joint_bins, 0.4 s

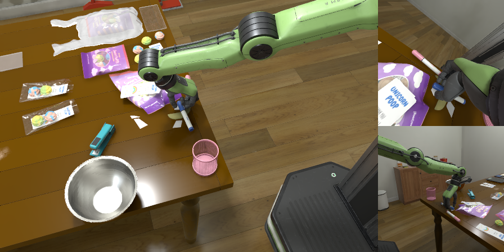R joints 59 18 15 -103 162, 535 -381 22, 13 0 -99, -99 -1 -13, 21, tips 15 29 124, 24 65 126, 6 65 125, -10 40 66. Torso joints 621. Camera 694 285 844, -16 -57 -81, -96 28 -1

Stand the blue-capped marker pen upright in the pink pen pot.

128 128 128 128 128 29 128 131 128 128 124 128 128 124 128 128 129 128 128
